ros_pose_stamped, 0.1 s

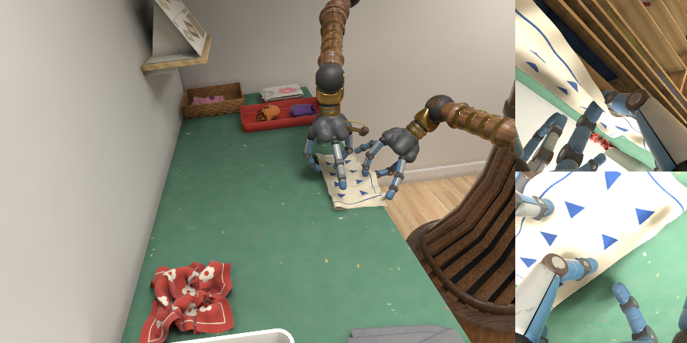R 634 4 61, -1 0 -100, 100 2 -1, 37, tips 0 -20 179, 140 0 161, 0 37 179, -141 0 161. L 508 9 13, 71 1 -70, -70 -1 -71, 0, tips 0 11 180, 139 0 161, 0 -8 178, -140 0 160. Base. Camera 869 934 644, 0 -85 -52, -99 7 -10
right_pose: {position: {x: 0.6341, y: 0.0041, z: 0.0611}, orientation: {x: -0.701, y: -0.713, z: 0.002, w: 0.003}}
right_gripper: {position: 0.0374}
right_thumb: {thumb_x: 0.0000, thumb_y: -0.0198, thumb_z: 0.1792}
right_index: {index_x: 0.1405, index_y: -0.0002, index_z: 0.1606}
right_middle: {middle_x: 0.0001, middle_y: 0.0372, middle_z: 0.1791}
right_ring: {ring_x: -0.1405, ring_y: 0.0000, ring_z: 0.1605}
left_pose: {position: {x: 0.5076, y: 0.0090, z: 0.0131}, orientation: {x: -0.659, y: 0.647, z: -0.271, w: 0.272}}
left_gripper: {position: 0.0002}
left_thumb: {thumb_x: 0.0000, thumb_y: 0.0113, thumb_z: 0.1796}
left_index: {index_x: 0.1395, index_y: 0.0002, index_z: 0.1608}
left_middle: {middle_x: 0.0000, middle_y: -0.0085, middle_z: 0.1776}
left_ring: {ring_x: -0.1404, ring_y: -0.0001, ring_z: 0.1603}
base: {forward: 0.0000, left: 0.0000, turn_left: 0.000}

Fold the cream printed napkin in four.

right_pose: {position: {x: 0.6342, y: 0.0041, z: 0.0612}, orientation: {x: -0.701, y: -0.713, z: 0.002, w: 0.003}}
right_gripper: {position: 0.0375}
right_thumb: {thumb_x: 0.0000, thumb_y: -0.0202, thumb_z: 0.1790}
right_index: {index_x: 0.1408, index_y: -0.0002, index_z: 0.1600}
right_middle: {middle_x: 0.0001, middle_y: 0.0376, middle_z: 0.1792}
right_ring: {ring_x: -0.1405, ring_y: 0.0000, ring_z: 0.1606}
left_pose: {position: {x: 0.5075, y: 0.0092, z: 0.0131}, orientation: {x: -0.659, y: 0.647, z: -0.271, w: 0.272}}
left_gripper: {position: 0.0004}
left_thumb: {thumb_x: 0.0000, thumb_y: 0.0052, thumb_z: 0.1756}
left_index: {index_x: 0.1400, index_y: 0.0002, index_z: 0.1603}
left_middle: {middle_x: 0.0000, middle_y: 0.0024, middle_z: 0.1700}
left_ring: {ring_x: -0.1399, ring_y: -0.0001, ring_z: 0.1600}
base: {forward: -0.0002, left: -0.0001, turn_left: 0.000}
